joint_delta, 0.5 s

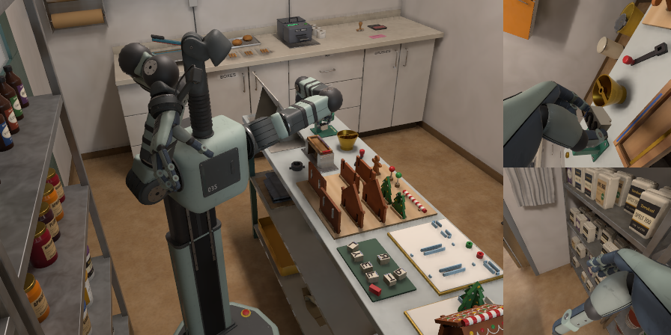R joints 166 -19 -65 66 -75 -47 123, 483 -285 624, 60 29 -74, 26 -95 -16, 81, tips 13 -10 103, 18 89 104, 3 90 105, -11 90 102. L joints 125 73 -118 93 -74 36 -11, -103 715 154, -24 20 -95, -33 -94 -11, 17, tips 12 -19 104, 12 -60 105, 5 -38 53, -8 -36 47. Torso joints 820. Base. Camera 1103 -620 1048, -68 52 -53, 63 77 -6

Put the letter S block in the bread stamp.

R499500500500501501499500 L501623451349446500501485t501482496i502518495m500500501r500500500 B500500500
